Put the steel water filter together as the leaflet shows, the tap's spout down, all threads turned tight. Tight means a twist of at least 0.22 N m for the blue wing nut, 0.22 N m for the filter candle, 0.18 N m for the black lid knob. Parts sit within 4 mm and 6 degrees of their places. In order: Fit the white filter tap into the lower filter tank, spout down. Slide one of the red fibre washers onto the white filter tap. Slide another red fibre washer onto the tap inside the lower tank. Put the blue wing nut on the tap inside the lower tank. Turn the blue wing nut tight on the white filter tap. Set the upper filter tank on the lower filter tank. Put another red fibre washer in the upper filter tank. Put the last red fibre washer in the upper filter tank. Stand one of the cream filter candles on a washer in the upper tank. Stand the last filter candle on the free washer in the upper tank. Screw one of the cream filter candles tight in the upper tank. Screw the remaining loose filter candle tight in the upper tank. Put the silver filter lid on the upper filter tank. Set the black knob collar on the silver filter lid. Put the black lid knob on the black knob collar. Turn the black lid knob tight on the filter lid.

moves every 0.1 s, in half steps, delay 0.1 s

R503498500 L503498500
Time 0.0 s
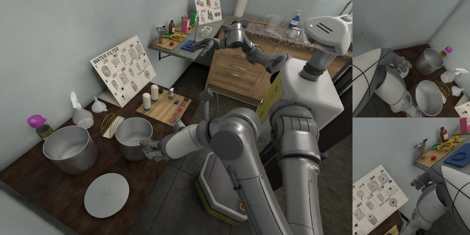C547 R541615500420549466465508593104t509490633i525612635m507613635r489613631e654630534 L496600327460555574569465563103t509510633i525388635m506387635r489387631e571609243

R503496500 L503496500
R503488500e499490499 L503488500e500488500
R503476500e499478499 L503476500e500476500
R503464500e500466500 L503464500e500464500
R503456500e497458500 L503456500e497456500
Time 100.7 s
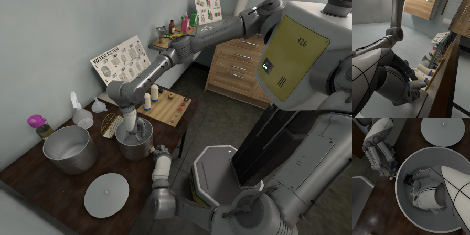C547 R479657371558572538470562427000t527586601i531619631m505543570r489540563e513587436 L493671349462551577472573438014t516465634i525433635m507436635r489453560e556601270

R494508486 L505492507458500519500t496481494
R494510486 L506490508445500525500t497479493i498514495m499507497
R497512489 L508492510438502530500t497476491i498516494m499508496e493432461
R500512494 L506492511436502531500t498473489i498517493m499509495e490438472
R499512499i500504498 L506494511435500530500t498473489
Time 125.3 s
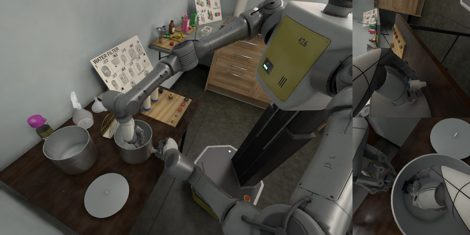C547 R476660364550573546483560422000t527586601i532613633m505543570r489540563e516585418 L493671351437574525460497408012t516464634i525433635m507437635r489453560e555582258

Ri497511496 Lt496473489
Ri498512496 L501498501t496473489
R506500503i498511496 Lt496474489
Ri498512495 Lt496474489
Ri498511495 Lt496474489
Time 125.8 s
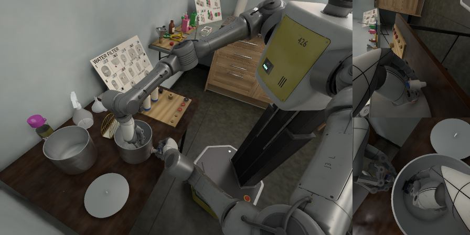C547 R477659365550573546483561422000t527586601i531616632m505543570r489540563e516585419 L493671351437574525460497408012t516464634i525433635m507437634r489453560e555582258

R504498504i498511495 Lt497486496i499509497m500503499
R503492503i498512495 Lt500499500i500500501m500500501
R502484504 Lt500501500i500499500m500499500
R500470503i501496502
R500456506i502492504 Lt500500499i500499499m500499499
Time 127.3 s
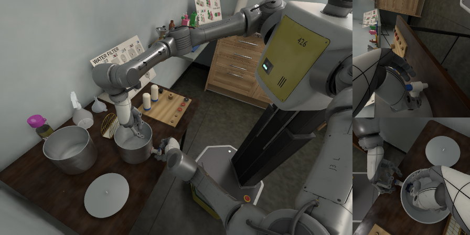C547 R476630365550573546481562423000t527586601i531619631m505543570r489540563e509573430 L497667349437574525460497408045t514480634i525418636m507419636r489457571e557579255

R529490548499528516500 L527462495
R543508572497540521500 L507448495503494497500
R552516583497548524500 L476422500505480491500
R556520584496552526500 L452406499508468485500
R556522581497550527500 L436406499509462484500
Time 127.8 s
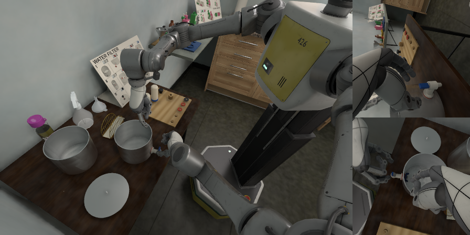C547 R487632381547584527444552436000t527586601i531619631m505543570r489540563e513582465 L494650347439577519472502404045t514480634i525419635m507419636r489457571e558569251

R557524579497550527500 L428420496513456482500
R557524579498550526500 L419438497513452482500
R559524581498550526500 L415456495513450480500
R559524581498550526500 L412468496513448480500
R559526581497550527500 L412474496513446480500
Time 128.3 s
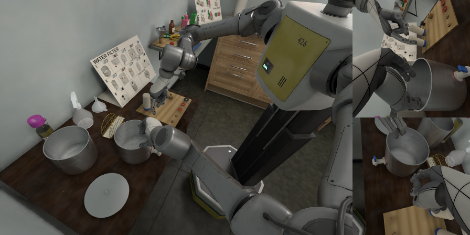C547 R501639401532595505411532469000t527586601i531619631m505543570r489540563e530592493 L473636345449586504516515402045t514480634i525419635m507419636r489457571e553565254

R557528579497550527500 L413476494513446480500
R559532578500552527500 L412476493515446481500
R559536578500552527500 L411476494515446481500
R557538577500550527500 L409478493513446480500
R556540572498546526500 L409476493513446480500
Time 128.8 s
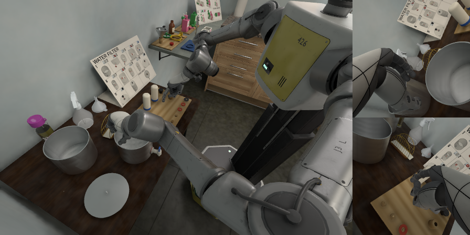C547 R514647421506600493401507513000t527586601i531619631m505543570r489540563e555605508 L450630343468594496563518424045t514480634i525419635m507419636r489457571e542568265

R545544560500538521500e580536522 L412478493512448481500
R532552542501528514500e560526511 L412478490512448481500
R518546522502516507500e536518503 L410482489513446480500
R509524508 L409488490513446480500
L419494491511452483500
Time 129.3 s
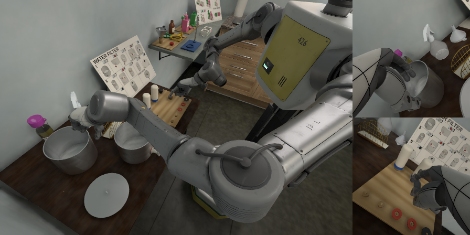C547 R521657430493599492406496534000t527586601i531619631m505543570r489540563e570611511 L425626341491600498594508468045t514480634i525419635m507419636r489457571e529566283

L434496492508460485500
L460498493505474491500
L484500496501488499500
R503498497501500501500 L500500497499496501500
hold
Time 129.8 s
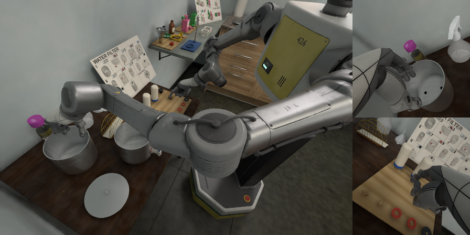C547 R521657431493599492406496534000t527586601i531619631m505543570r489540563e570612511 L418625340497600501599503484045t514480634i525419635m507419636r489457571e524566295

hold
L501498499
hold
R500500497
R500500497
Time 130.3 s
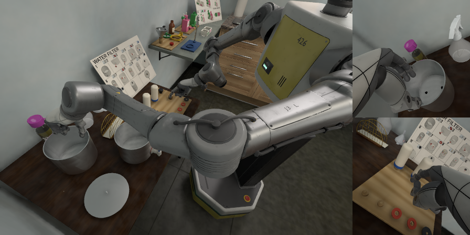C547 R520657430493599493406496534000t527586601i531619631m505543570r489540563e569612511 L418625340497600500599503484045t514480634i525419635m507419636r489457571e524566295

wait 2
Li500499500
Lt499507502i500491502m500495501r500501505
Lt497517502i500480502m500484501r499499526
Lt496525499i499477500m500475500r498471554
Lt497523497i499479497m499474498r498441554
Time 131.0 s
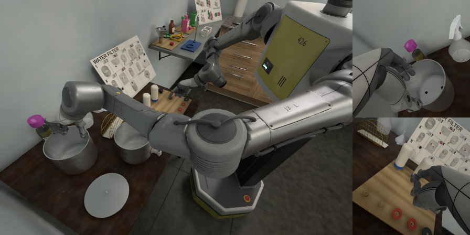C547 R520657430493599493406496534000t527586601i531619631m505543570r489540563e569612511 L418625340497600500599503484069t511492636i526404638m507409637r489459588e524566295

Lm499483498r500440532
Lr501461507
Lm500498500r501482498
Lr501489499
Rt499498503i499499501
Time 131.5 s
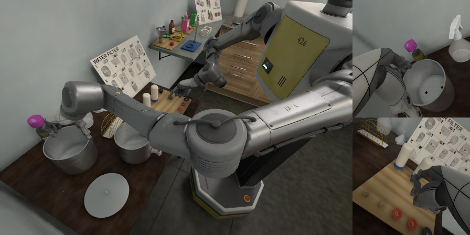C547 R520657430493599493406496534000t527586601i531619631m505543570r489540563e569612511 L418625340497600500599503484103t509510633i525388635m506387635r488392632e524566295

Rt496485516i495498502m501500501
Rt489450533i490496503m501500502r500501503
Rt484421531i488494503m501502505r500502505
Rt486427517m500504509r500501505
Rt492448500i495496501m500503508r500502505
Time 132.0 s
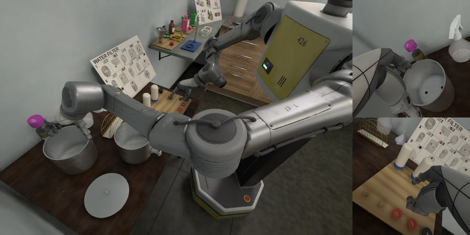C547 R520657430493599493406496534048t512515638i519614634m506545575r489542568e569612511 L418625340497600500599503484103t509510633i525388635m506388635r489387632e524566295

Rt496475495r500502504
hold
Ri499500500
hold
hold
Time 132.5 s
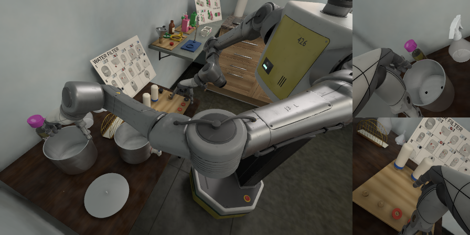C547 R520657430493599493406496534073t509490633i517612634m506547580r489544572e569612511 L418625340497600500599503484103t509510633i525388635m506388635r489387632e524566295

Rt501506501i500497501 L506504500500500506500t501494501i500505501m500503500r500503500
Rt501509501i500494501 L508510500502498513500t501491501i500509501m500507500r500506500
R503498500t502512501i500491501 L514516499504496520500t502489500i500512500m500510500r500509500e517530472
Rt502511500i500490500 L518518501504496522500t502489500i500511500m500511500r500510500
Rt502511500i500490500 L518520501504496525500t502490500i500510500m500511500r500511500
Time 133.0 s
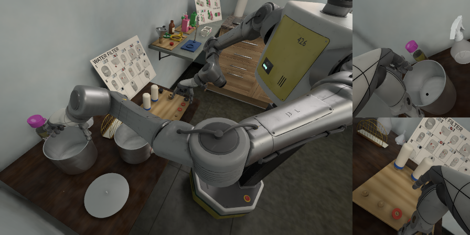C547 R520657430493599493406496534058t510501634i516604636m506547580r489544572e569612511 L419628340487599501598514486086t510500634i524399635m506396635r489394632e528571289

Rt502511500i500490500 L517522502504496525500t502490500i500510500m500511500r500511500
Rt502511500i500490500 L517526502504496525500t502489500i500511500m500511500r500511500
Rt502511500i500490500 L517526502503496524500t502489500i500511500m500511500r500511500
Rt502510500i500489500 L516530504504496522500t502489500i500511500m500511500r500511500
Rt502509500i500489500 L511534502504496520500t502491500i500505500m500511500r500511500
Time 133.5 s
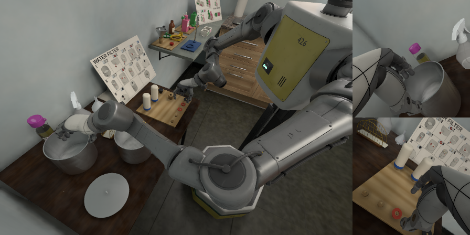C547 R520657430493599493406496534034t513518634i516588636m506547580r489544572e569612511 L422634341465594503593535490053t513484634i524416636m506413635r489412632e536588285

Rt499498500i500499500 L510542501502498515500t501493500i500505500m500505500r500505500
Rt500503499i501495499m500500499r500500498 L507546501502498510500t500499500i500504500m500505500r500505500
Rt500497500i500497500m500501500r500499500 L504548501t500498500r500504500e512536522
Rt500503500i499495500 L503544500t500498500m500502500e507526522
Rt500502500i499497500m500500501r500500501 L503536500t501488498i500507499m500504499e504520520
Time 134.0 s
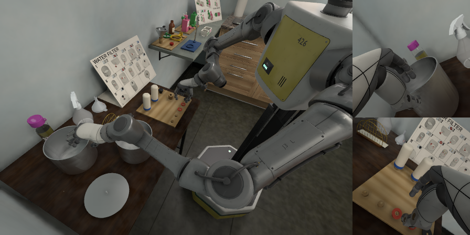C547 R520657430493599493406496534025t514522634i517579635m506547580r489543571e569612511 L423645341457590504590543492037t514477634i524423635m506423635r489422632e541599289

Rt500505500i500495499m501500500r500501499 L504528498t500499500i501500500m501500500e504518517
Rt500499500i500499500r500501500 L503524497i500499500e504514517
Rt500499500 L501520499e502512515
Rt500504499i500495499m500500499r500500499 L501516499m500499500
Rt500501500i499500500m499500501r500499500 L503516500
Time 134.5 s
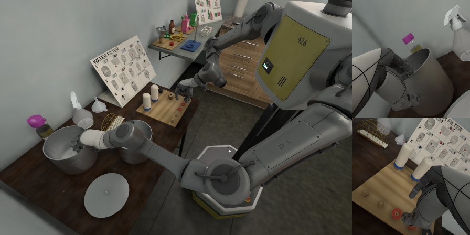C547 R520657430493599493406496534023t514523634i516577635m507547580r489544571e569612511 L423653341457590504590543492034t514474634i525424635m507423635r489423632e542603292

Rt500502500i500497500m499500500 L503512500
Rt500499501i500503501m500500501r500500501 L503510500
hold
hold
hold
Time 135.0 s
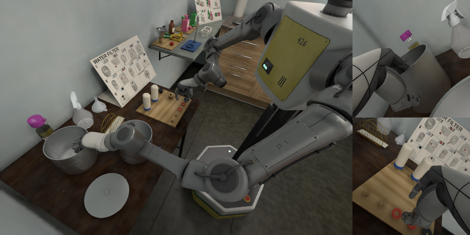C547 R520657430493599493406496534021t514525634i516577636m507547580r489544572e569612511 L423656341457590504590543493035t514475634i524424635m507423635r489423632e542605294

hold
L501498499
L501498496
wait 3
Lt500498500i500503500m500503500r500504500
Lt501496500i500505500m500504500r500506500
Lm500504500
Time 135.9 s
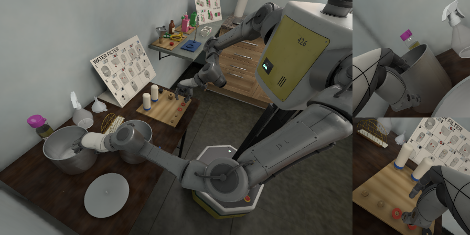C547 R520657430493599493406496534021t514525634i516577636m507547580r489544572e569612511 L423656341457590504590543493033t515474634i524425635m507424635r489425632e542605293

Lt500497500i500505500m500504500r500506500
Lt500497500i500505500m500504500r500506500
Li500505500m500504500r500506500
Lt500497500i500505500m500504500r500506500
Lt500497500i500505500m500504500r500501499
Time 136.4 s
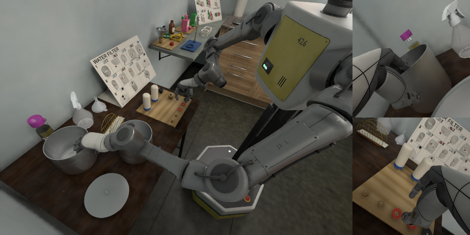C547 R520657430493599493406496534021t514525634i516577636m507547580r489544572e569612511 L423656341457590504590543492021t515469634i525433635m507431635r489433632e542605294

Lt500497500i500505500m500504500
Lt500497500i500505500m500505500
Lt501497500i500505500m500505500
Lt501496500i500505500m500505500
Li500502500m500505500
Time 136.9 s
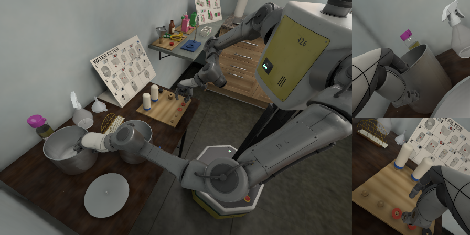C547 R520657430493599493406496534021t514525634i516577636m507547580r489544572e569612511 L423656341457590504590543492009t516465634i525440636m507438635r489433631e542605293

Lt500497500i500500499m500505500
Lt501497500m500505500
Lt500493498i499506498m499501499
Lt502477491i497515495m499505497r500503499
Lt505463481i496522490m499510494r500505498
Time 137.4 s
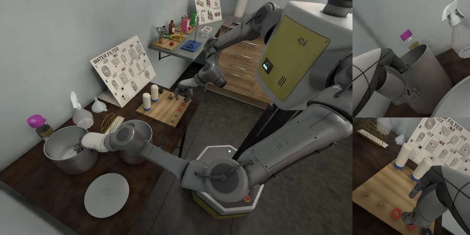C547 R520657430493599493406496534021t514525634i516577636m507547580r489544572e569612511 L423656341457590504590543493002t517461634i524443635m507442635r489434631e542605293

Lt505460478i496523488m499512493r500505498
Lt505460478i496523488
L501496499500500503500t505461478m499512493
Lt505461478
L503496500t504461478
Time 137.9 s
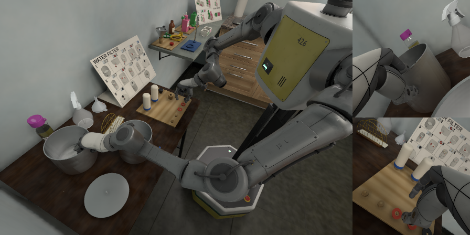C547 R520657430493599493406496534021t514525634i516577636m507547580r489544572e569612511 L423656341457590504590543492000t517459633i524445635m505444634r489436630e542604294

Lt504461478
L503490500t504461479
L504480498t504461479
L504464498t504461478
L506450500t504461478
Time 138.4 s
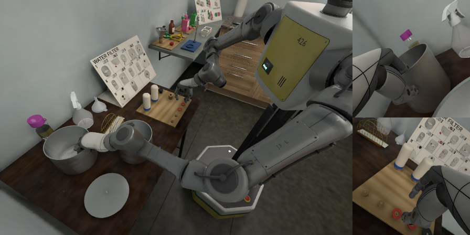C547 R520657430493599493406496534021t514525634i516577636m507547580r489544572e569612511 L423653341457590504590543493000t517459633i524446635m505444634r489436630e542603292

L517432505500500500500t504461478m501511494e493466469
L534418510500498500500t504461478e495460458
L547410513500496500500t504461478e499460456
L554410514501496499500t503461478e500462459
L556408516500496497500t503461478
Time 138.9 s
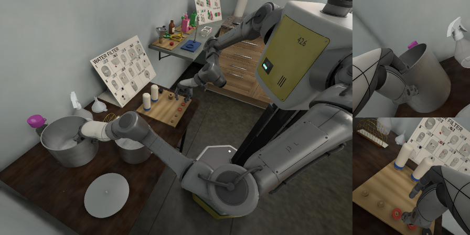C547 R520657430493599493406496534021t514525634i516577636m507547580r489544572e569612511 L430636343458591503591542494000t517459633i524446635m506444634r489436630e542593281

L560414517500496497500t503461478i495523487
L565422521500496497500t503461478
L575440525500496497500t503461478e502482483
L586456527498494496500t503461478e504490487
L595472530500492494500t503461478e507502493
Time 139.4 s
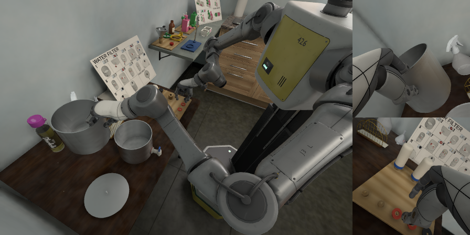C547 R520657430493599493406496534021t514525634i516577636m507547580r489544572e569612511 L447618348462592501592538498000t517459633i524446634m506444634r489436630e543587274

L599480531500492494500t503461478e507510498
L599482531500494494500t503461478e504514504
L598482529500494494500t503461478e500514508
L595484530500492494500t502461478e498516514
L582490526500494494500t502462478e497518519
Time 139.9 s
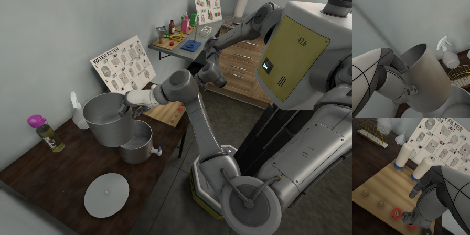C547 R520657430493599493406496534021t514525634i516577636m507547580r489544572e569612511 L472614356467594499594533503000t517459633i524446634m506444634r489436630e544591275

L563502520500496497500t502462478e501520517
L539508511t502462478e502516513
L517502505500498500500t502462479e500508506
Lt502462479e499502504
Lt502462479
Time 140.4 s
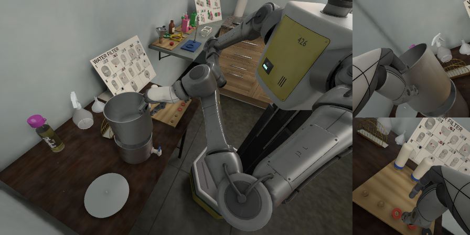C547 R520657430493599493406496534021t514525634i516577636m507547580r489544572e569612511 L483614359470595498595530506000t517459633i524446634m506444634r489436630e544594278

L503496500t502462479m500510494
Lt502462479i495523487
L504496498499500504500t502462479m499510495
L503498500t502462479m498509495
Lt502462479
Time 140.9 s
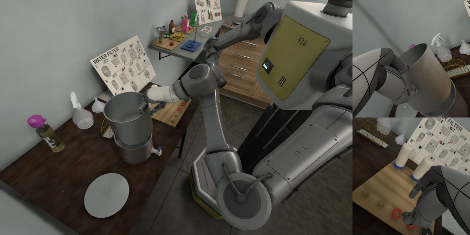C547 R520657430493599493406496534021t514525634i516577636m507547580r489544572e569612511 L483615359470595498595530506000t517459633i524446634m507444634r489436630e544594278

L503496500t501462479m499510495
Lt501462479
Lt501462479
Lt501462479
Lt501462479
Lt501462479
Lt501462479
Lt501462479
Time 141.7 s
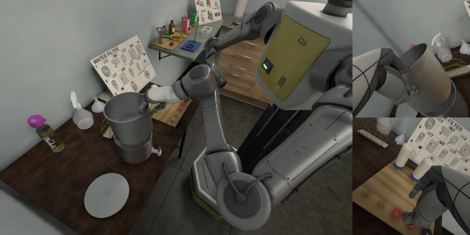C547 R520657430493599493406496534021t514525634i516577636m507547580r489544572e569612511 L483615359470595498595530506000t517459633i524446634m507444635r489436630e544594278

Lt501462479
L503498500503500500500t501462479i495524487
L503502500503498497500t501462479
L501508499501498496500t501462479
L500514500t501462480
L500516500t501462480
L500514500t500462480
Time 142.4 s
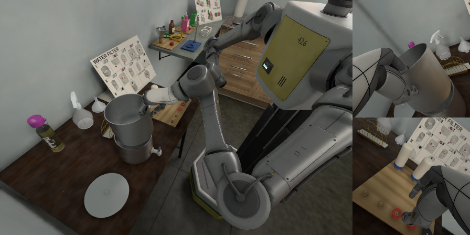C547 R520657430493599493406496534021t514525634i516577636m507547580r489544572e569612511 L483618359473596498596527507000t517459633i524446635m507444635r489436630e545596279

L496508499501500501500t500462480
L489502498t500462479
L489500498500498506500t500462479e496494499
L496502499t500462479e499498499
L504506498499500510500t500462480
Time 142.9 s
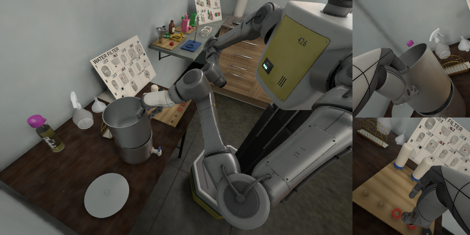C547 R520657430493599493406496534021t514525634i516577636m507547580r489544572e569612511 L480621359472596499596528508000t517459633i524446635m507444635r489436630e545596279

L511510499499500513500t500462479
L514512499499500513500t500462479
L514512499499500513500t500462479
L514512499499500513500t500462479
L516512501499500513500t500462480
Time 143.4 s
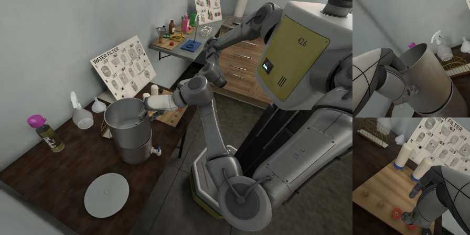C547 R520657430493599493406496534021t514525634i516577636m507547580r489544572e569612511 L482624359465593498593536508000t517459633i524446635m507444635r489436630e548600278

L513506501500500508500t500462479
L511502499t500462480
Lt500462480
L506496500t499462480
Lt499462480
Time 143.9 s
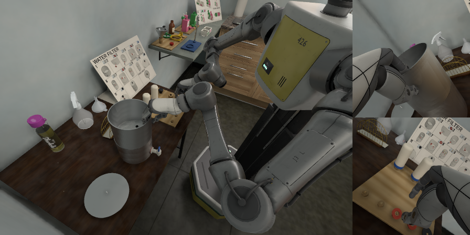C547 R520657430493599493406496534021t514525634i516577636m507547580r489544572e569612511 L484626360461592498592539508000t517459633i524446635m507444635r489436630e550602278

Lt499462480
Lt499462480
L503498500500500500500t499469485i496519490m499508496r500502499
Lt499487496i499508497m500503499r500501500
Lt500501500i499500500m500499500r500499500
Li499499500
Lr500499500
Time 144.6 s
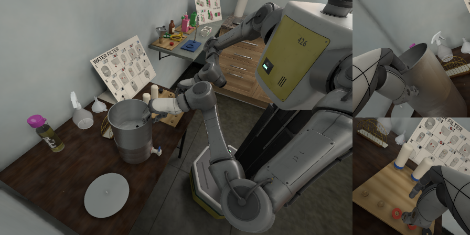C547 R520657430493599493406496534021t514525634i516577636m507547580r489544572e569612511 L484626360461592498592539508001t517461634i524445635m507443635r489435630e550602278

Lt500500499i500499499m500499499r500499500
Lt500502499i500498499m500497499r500497500
Lt499506500i500491500m500491500r500493500
Lt498509501i501485500m500488501r500490501
L501498499t498510501i501486501m500488501r500488501
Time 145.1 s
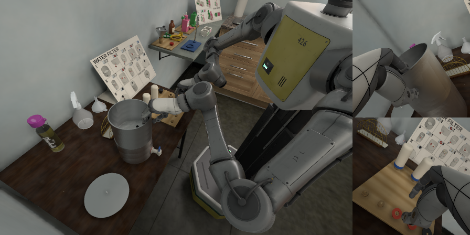C547 R520657430493599493406496534021t514525634i516577636m507547580r489544572e569612511 L485626360461592498592539508011t516465633i524439634m507437635r489430630e550602278

Lt499506501r500493501
Lt500502501
Lr499501500
Lt500499500r499502500
Lr500503500
Lr500503500
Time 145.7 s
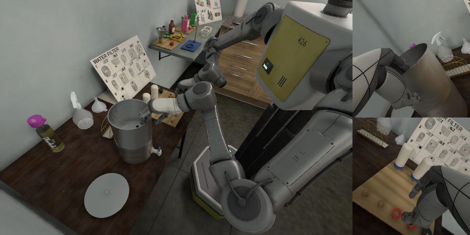C547 R520657430493599493406496534021t514525634i516577636m507547580r489544572e569612511 L484626360461592498592539508028t515472634i525427635m507427635r489423631e550602278

Lr500503500
hold
Lr500502500
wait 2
L503488500
L503478500
L501466499e489482498
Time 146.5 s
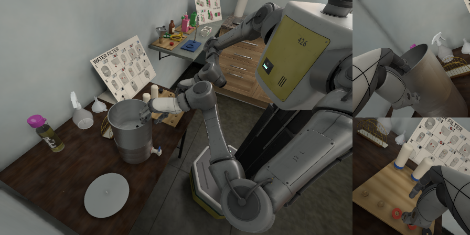C547 R520657430493599493406496534021t514525634i516577636m507547580r489544572e569612511 L484624360461592498592539508028t515471634i525427635m507427635r489426631e549602278

L503458497e484476496
L503454497
L503454500
L503454494500502500500
L502456483500504500500
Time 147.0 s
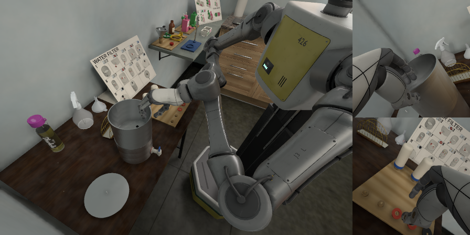C547 R520657430493599493406496534021t514525634i516577636m507547580r489544572e569612511 L484613359461592498592539507028t515471634i525427635m507427635r489426631e546596277

L500464446500512500500e527458432
L499472407500524500500e565438384
L499480377500530500500e602424358
R503498497 L501484368500534500500e621414364
L501490368500534500500e629406382
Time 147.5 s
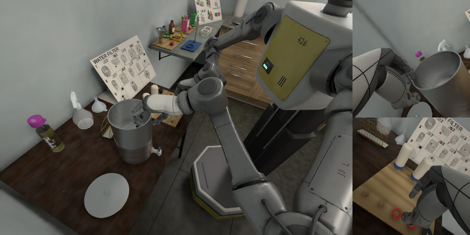C547 R520657430493599493406496534021t514525634i516577636m507547580r489544572e569612511 L484606336462592505592538488028t515471634i525427635m507427635r489426631e564580251

L498500371500534500500e625406408
L497518378500532500500e609418434
L499538385500528500500
L498562393500526500500
L498576404500524500500
